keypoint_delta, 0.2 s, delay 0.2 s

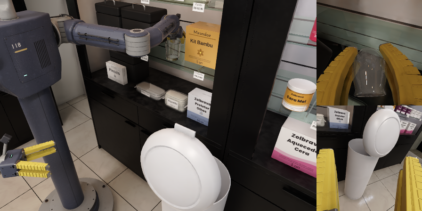R -384 600 581, 97 7 25, 26 -15 -95, 110. L 119 464 1443, 26 61 74, 95 -3 -31, 38. Camera 1586, -1 55 83, 100 2 0

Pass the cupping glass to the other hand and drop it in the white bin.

L499494495491497506511496500
